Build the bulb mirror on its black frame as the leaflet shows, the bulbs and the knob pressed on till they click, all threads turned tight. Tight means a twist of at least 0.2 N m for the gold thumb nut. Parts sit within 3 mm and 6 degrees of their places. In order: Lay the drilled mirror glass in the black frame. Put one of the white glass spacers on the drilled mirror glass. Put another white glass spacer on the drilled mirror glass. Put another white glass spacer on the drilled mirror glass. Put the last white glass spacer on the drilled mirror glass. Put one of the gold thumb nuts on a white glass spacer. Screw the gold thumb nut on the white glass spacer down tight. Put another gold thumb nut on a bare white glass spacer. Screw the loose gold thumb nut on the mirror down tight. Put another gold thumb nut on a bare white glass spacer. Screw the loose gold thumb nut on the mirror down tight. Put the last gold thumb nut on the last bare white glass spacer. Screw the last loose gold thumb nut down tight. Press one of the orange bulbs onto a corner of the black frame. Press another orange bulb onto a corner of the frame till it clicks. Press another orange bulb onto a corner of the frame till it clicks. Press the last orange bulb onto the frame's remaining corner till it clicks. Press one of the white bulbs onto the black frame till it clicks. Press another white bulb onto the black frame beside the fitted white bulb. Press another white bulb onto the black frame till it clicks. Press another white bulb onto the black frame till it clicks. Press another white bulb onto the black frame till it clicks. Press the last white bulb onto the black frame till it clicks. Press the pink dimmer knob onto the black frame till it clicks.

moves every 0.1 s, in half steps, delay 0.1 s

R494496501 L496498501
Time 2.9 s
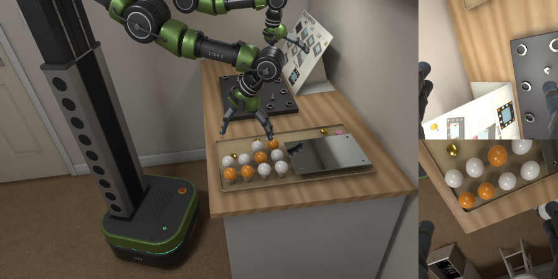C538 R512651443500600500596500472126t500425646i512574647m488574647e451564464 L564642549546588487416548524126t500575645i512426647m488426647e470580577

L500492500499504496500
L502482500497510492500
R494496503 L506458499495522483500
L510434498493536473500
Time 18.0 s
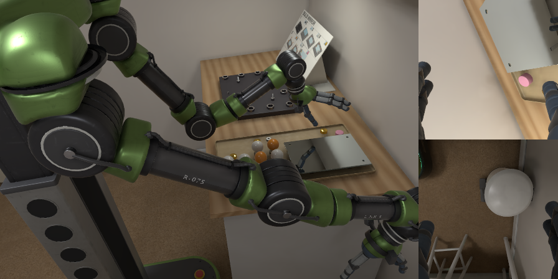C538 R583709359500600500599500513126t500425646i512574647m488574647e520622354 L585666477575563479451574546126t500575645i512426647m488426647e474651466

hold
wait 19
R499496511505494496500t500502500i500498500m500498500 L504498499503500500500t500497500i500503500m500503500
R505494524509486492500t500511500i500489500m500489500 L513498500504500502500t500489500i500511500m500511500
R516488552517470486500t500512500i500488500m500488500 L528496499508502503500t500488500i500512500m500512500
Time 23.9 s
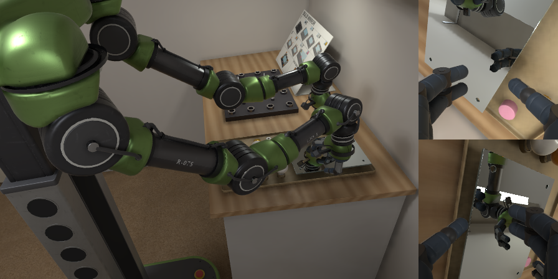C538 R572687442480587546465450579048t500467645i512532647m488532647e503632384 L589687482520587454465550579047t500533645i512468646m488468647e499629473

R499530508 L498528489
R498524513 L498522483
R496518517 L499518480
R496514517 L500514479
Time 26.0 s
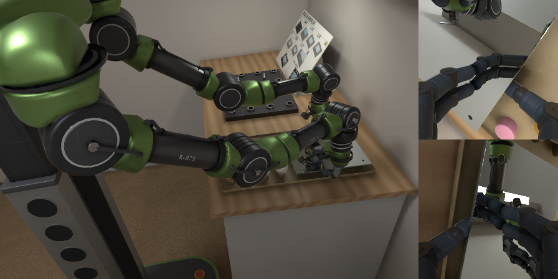C538 R573695445480586547465449578030t500476645i512523646m488523646e505628387 L588694479520587454465550579030t500523645i512476646m488476646e499630472

Lt500492498i500506499
Lt500492498i500507499m500507499
Lt500491497i500507498
hold
R497496497 L497496497
R497476497 L497476497
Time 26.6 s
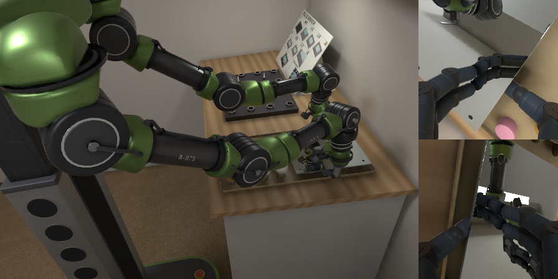C538 R573695445480586547465449578030t500476645i512523646m488523646e505628387 L588694479520586453465551579028t500523645i512478646m488477646e498630472

R497454497 L497454497
R499432498 L497432497
R496422498 L496420498i500503500m500506498
R496422498 L496420498
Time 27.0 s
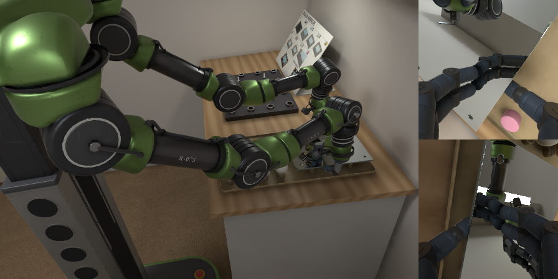C538 R573687445480586547465449579029t500476645i512522646m488522646e504629386 L588687479521586453465551579027t500523645i512479645m488478646e498631472

R497428497 L497426497
R499450498 L499448498
R499470498
R497486497
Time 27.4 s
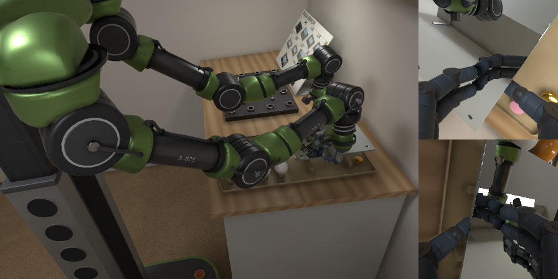C538 R573678445480586547465449578029t500476645i512522646m488522646e504629386 L588678479520586453465551579026t500523645i512479645m488479645e499630472

R497492497 L497492497
hold
hold
R497494497 L497494497504500502500
R497486497496500498500e505482503 L497486497e507482499
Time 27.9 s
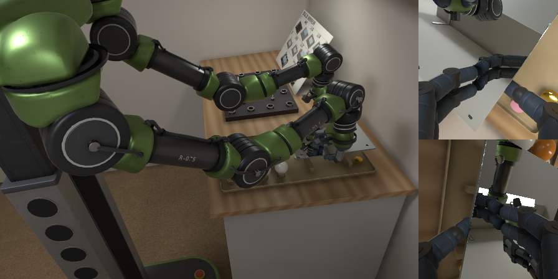C538 R573678445480586547465449578029t500476645i512522646m488522646e505628386 L588677479520586453465551579026t500523645i512479645m488479645e499630472

R497470497e505466503 L497470497e507466499
R497452497e505450503 L496452498e506450500
R497442497e505440503 L496440498t500490497m500503500e506440500
R496442498e504438502 L496442498e506438500
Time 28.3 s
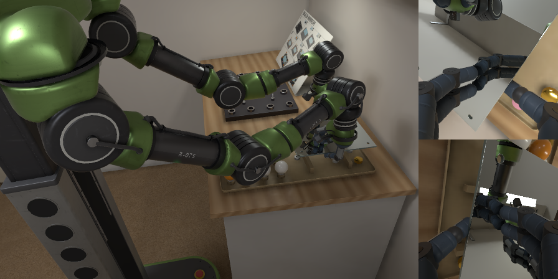C538 R573674445480586546465449579029t500476645i512522646m488522646e505625387 L588674479520586454465550579026t500523645i512479645m488479645e499627472

R497454497e504446502 L497454497e506446500
L497472497
hold
hold
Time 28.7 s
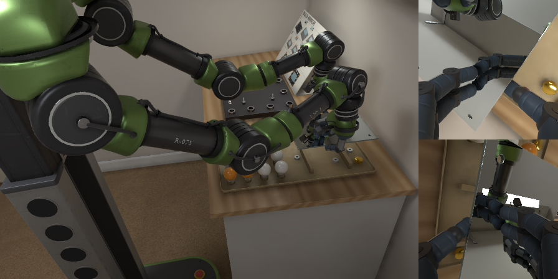C538 R573667445480586546465449579030t500476645i512522645m488522646e505618387 L588667479520586454465550579026t500523645i512479646m488479645e499619472

hold
L496494498504500502500
L496494498
hold
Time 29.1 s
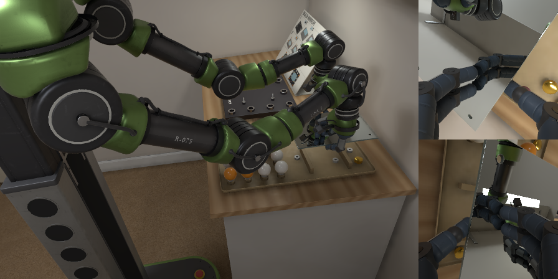C538 R573667445480586546465449579030t500476645i512522645m488522646e505617387 L588667479520586454465550579026t500523645i512479646m488479645e499619472

B499502502
Rt500509497i500496500 B495509511
B489521525
Lt500491497i500505499m500505499 B483533539
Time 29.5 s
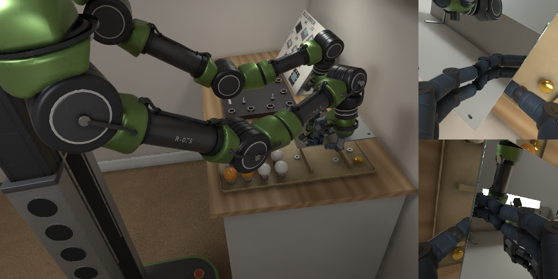C538 R571667449478586546463449578030t500475645i512522646m488522646e502618393 L586667484521587455463549579026t500523645i512479646m488479645e493619479

B477543551
B473550560
B470553565
B470554566
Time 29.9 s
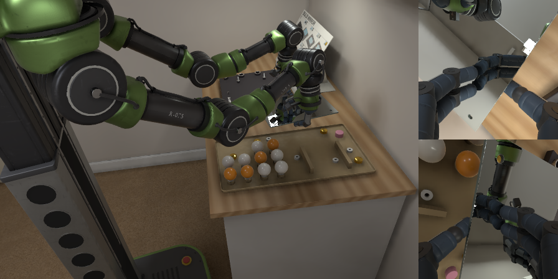C538 R547667492471586542451449571029t500476645i512522646m488522646e488618427 L556667529528587458451550571026t500523645i512479646m488479645e464619509

B471551563
B474546557
B478538548
B485529535
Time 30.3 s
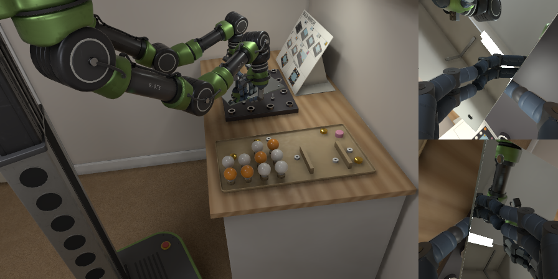C538 R512667533465586536439450561029t500476645i512522646m488522646e468618456 L514666571535586464439550561026t500523645i512479646m488479645e431619534

B491517521
B499507510
B508503512
B518506525
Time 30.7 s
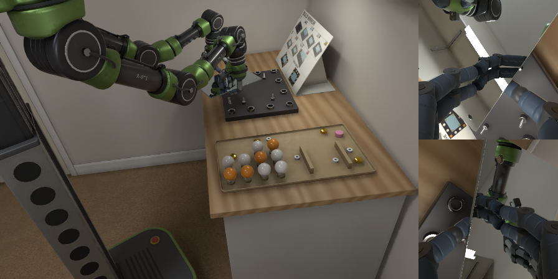C538 R501666545463586534436450557029t500476645i512522646m488522646e464617465 L501666582537586466436550558026t500523645i512479646m488479645e423619540

B527512540
B535517553
B541521563
B544523570
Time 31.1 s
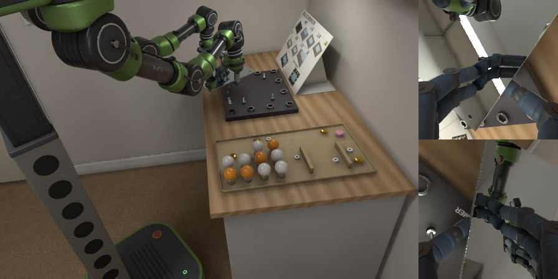C538 R494667571458586529429449548029t500476645i512522646m488522646e467617491 L489666608541587472428550549026t500523645i512479646m488479645e415618559

R496494497497500496500 B546523572
B545522570
R498494492 B542520565
B536517557
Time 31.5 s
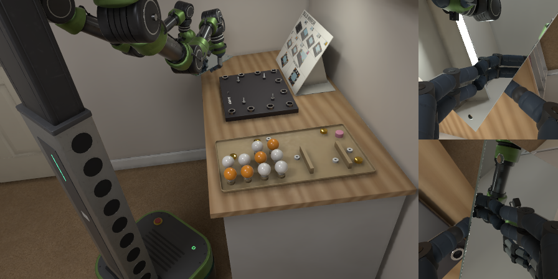C538 R477667608454586520421450534029t500476645i512522646m488522646e466617519 L465667644546587479421550535026t500523645i512479645m488479645e404619578

B529514546
B521510533
B511505517
hold
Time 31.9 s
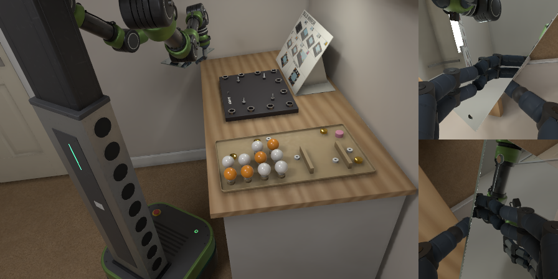C538 R459667633452586513417450523029t500475645i512522646m488522646e461618543 L442667667548586486417550523026t500523645i512480645m488480645e391619592

hold
hold
Rm500497500
hold
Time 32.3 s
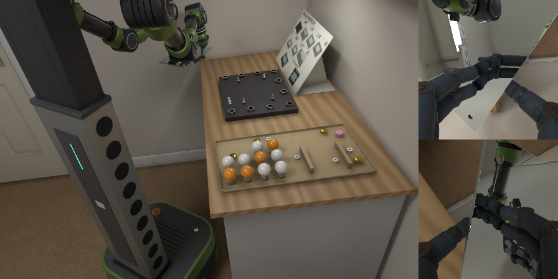C538 R458666633451586513417449522029t500475645i512522646m488521646e461617544 L441666666548587487416550523026t500523645i512480645m488480645e390619593

hold
hold
hold
hold
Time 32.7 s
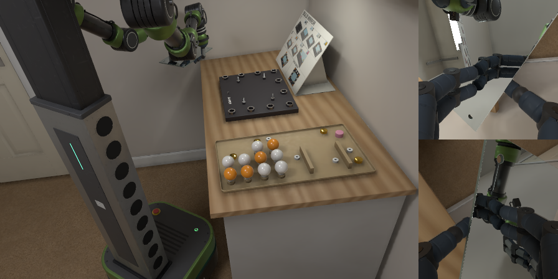C538 R458667634451586513417450522029t500476645i512522646m488522646e461617544 L441667668548587487416550522026t500523645i512480645m488480645e390619593

hold
hold
hold
L499496496502500502500 E498500
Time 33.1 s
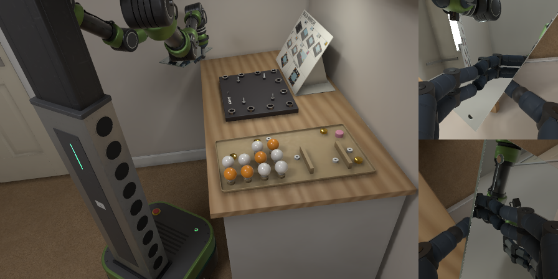C538 R458667634451586513417450522029t500476645i512522646m488522646e461617544 L441666667548587487416550522026t500523645i512480645m488480645e390619593

E484501
E460503
L501496496 E429505
E398507
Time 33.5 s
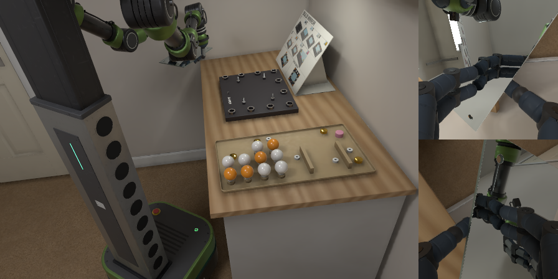C538 R458667634451586513417450522029t500476645i512522646m488522646e461617544 L441666667548587487416550523026t500523645i512480645m488480645e390619593

E372508
E352510
R501496496 E341511
E339511
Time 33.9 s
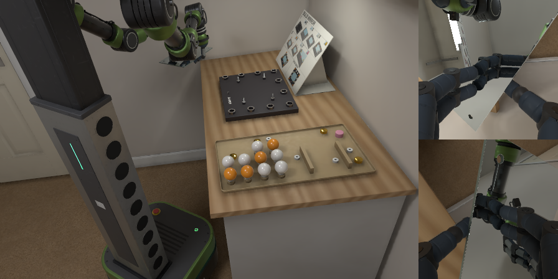C538 R458667634451586513417450522029t500476645i512522646m488522646e461617544 L441667667548586487417550523026t500523645i512480645m488480645e390619593

E345510
E360509
E383508
E412506
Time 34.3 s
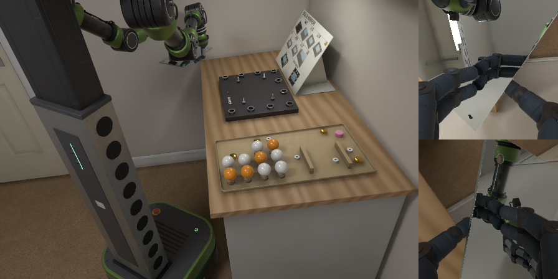C538 R458667634451586513417450522029t500476645i512522646m488522646e461617544 L441666667548586487417550523026t500523645i512480645m488480645e390619593

E446504
hold
hold
hold
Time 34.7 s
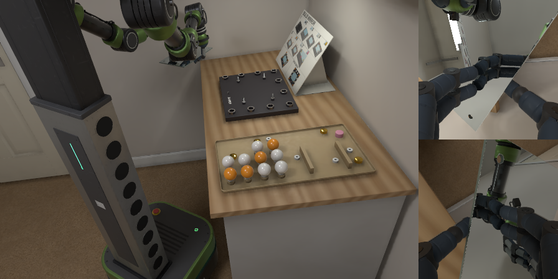C538 R458667634451586513417450522029t500476645i512522646m488522646e461617544 L441667667548586487417550523026t500523645i512480645m488480645e390619593

hold
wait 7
R527500487499496496500 L522500484501494504500
R556504477499490496500 L544504472501490504500
R589510465499486496500 L570508457501484504500
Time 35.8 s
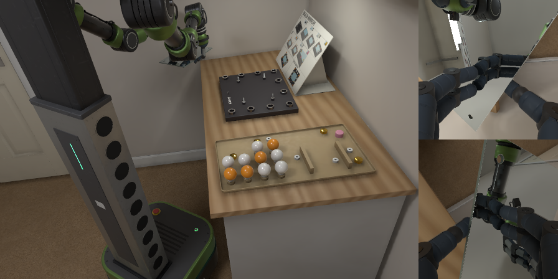C538 R460667633452587512416450522029t500476645i512522646m488522646e462618544 L442667667549587487416550522027t500523645i512480645m488480645e391619592

R608512459500482498500 L587512446501482504500
R620514453500480498500 L594514440501480504500
R622514451500478498500 L597514436502478502500
R621514449499478496500 L596514432502478502500
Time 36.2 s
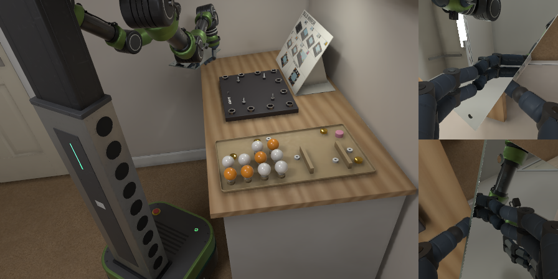C538 R474669628450586509415449515029t500476645i512522646m488522646e468619541 L454669660549587491414550515027t500523645i512480645m488480645e396620589

R619514447499478496500 L594514427502478502500
R618516442501478496500 L593514423502478502500
R616516440501478496500 L594514421499478504500
R615516436501478496500 L593516417499478504500
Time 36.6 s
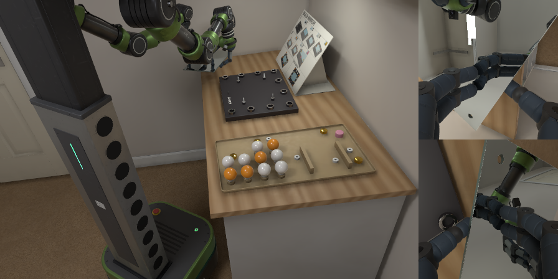C538 R493672621449586502414449504029t500476645i512522646m488522646e476620538 L469672650550587498413550505026t500523645i512480645m488480645e402622583

R613516435499478496500 L591516413500478502500
R612516433501478496500 L588516410502478502500
R608516430501478496500 L587516405500478502500
R607514426501478494500 L585514403500478502500
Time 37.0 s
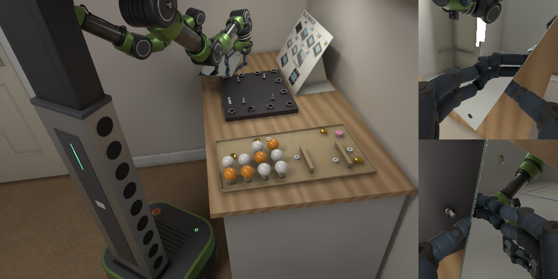C538 R513675609449586495414449493029t500476645i512522646m488522646e486621533 L486675636549587505413550493026t500523645i512480645m488480645e410622574

R603514423501478494500 L582514398500478502500
R599514424501478496500 L578514398500478502500
R593516423501478496500 L574514399499478504500
R587514424501478496500 L569514400499480504500
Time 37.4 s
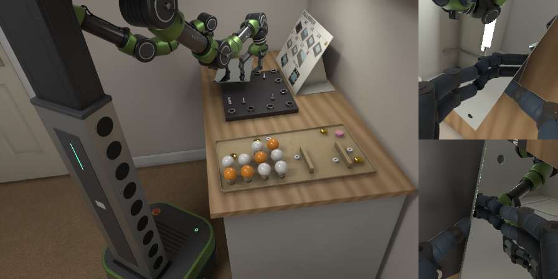C538 R530678598450586490416449482029t500476645i512522646m488522646e493621528 L499678620548587511415550482026t500523645i512480645m488480645e416622567

R580514427501480496500t500510496i500496498 L565514403500480502500
R574512427501480496500 L560514404500482502500
R567512430501482496500 L556512407500482502500
R557516440501484496500 L545516421500484502500
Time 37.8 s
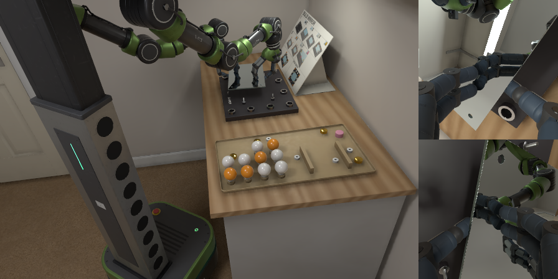C538 R543681586452586484418449473028t500476645i512521645m488522646e499621524 L510681605547587516417550473027t500524645i512480645m488480645e422620560

R544522454501488496500 L533520437500488502500
R526516471 L519516459
hold
R503500495501498494500
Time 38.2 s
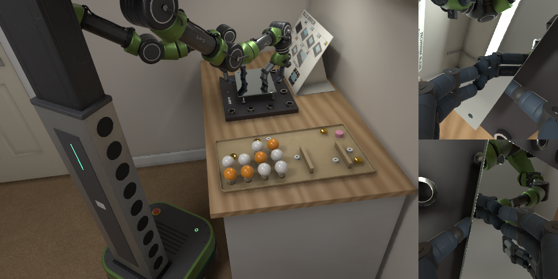C538 R550684579453586481420449468028t500477644i512521645m488522646e501621522 L516684596546587520419550468026t500524645i512480645m488480645e425619557

R498498498 L496498497
Ri500498500m500496499 L496496497497500504500
hold
hold
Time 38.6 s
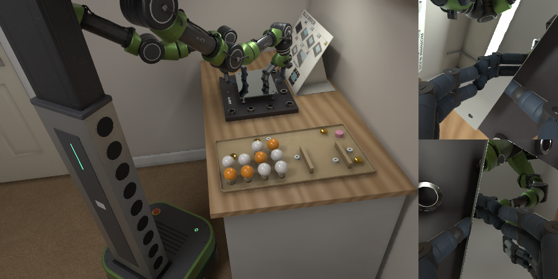C538 R550685579453586481420450467028t500477644i512521645m488522646e501621521 L516685596546587520419550468027t500524645i512480645m488480645e425619557

hold
R496496499503500496500 L494496499498500502500
hold
L492498498498498502500
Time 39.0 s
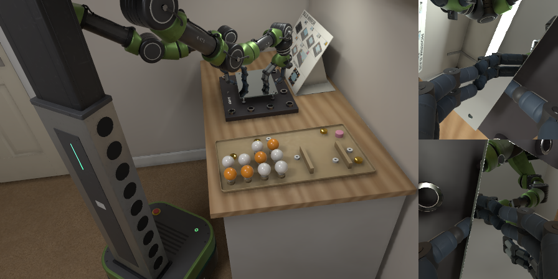C538 R550685579453586481420450467028t500477644i512521645m488522646e501621521 L516684595546587519419549468027t500524645i512480645m488480645e425618557

R493500503503496496500 L490500498497496504500
R491502504 L488502498497494504500
R493504505 L488504498
R493504503 L490504498
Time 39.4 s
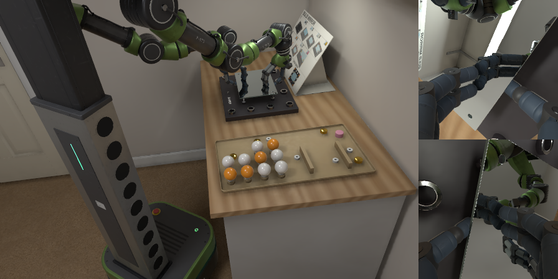C538 R550685579454586481421450466028t500477644i512521645m488522646e501621521 L516685595545587519420549466027t500524646i512480645m488480645e424619557

R496506499501498496500 L495506497
R496508499 L495510497
R498510498 L496510497
R498512500503500496500 L495512497
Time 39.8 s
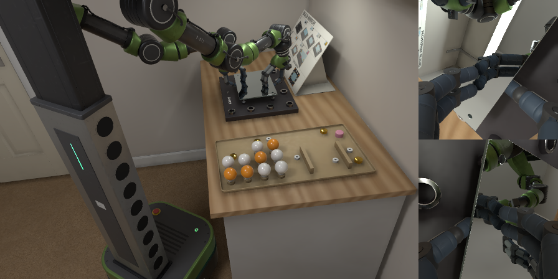C538 R549687579454586480421450465028t500477644i512521645m488522646e501621522 L515687595545587520420549465027t500524646i512480645m488480645e424619557

R498512500 L495512497
R496512499 L494512499
R496510499 L496510499
R496506499 L496506499
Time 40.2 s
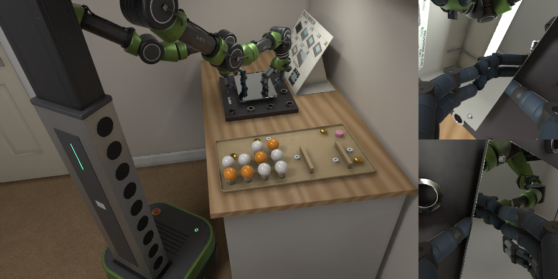C538 R549689579454586480421450465028t500477644i512521645m488522646e501621522 L515689595545587520420549465027t500524646i512480645m488480645e424619557

hold
hold
hold
R495496497500500500500t500507498i500499501 L498496498500500500500
R493496496t500502499i500499500m500499500 L500494500t500493497i500502500m500501500
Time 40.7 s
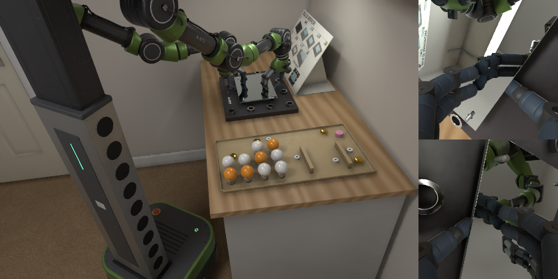C538 R549690579454586480421450465028t500477644i512521645m488522646e501621522 L515690595545587520420549465027t500524646i512480645m488480645e425619557

R493494496t500499500i500501500m500501500 L502494500500500500500t500500499i500496501m500495501
R491494496i500501500 L502492500t500504500i500493502m500493502
R495492497t500499500i500503500m500503500 L500492502t500508500i500488501m500489501
Rt500499500i500504500m500504500 L494492501t500507500i500491501m500492501
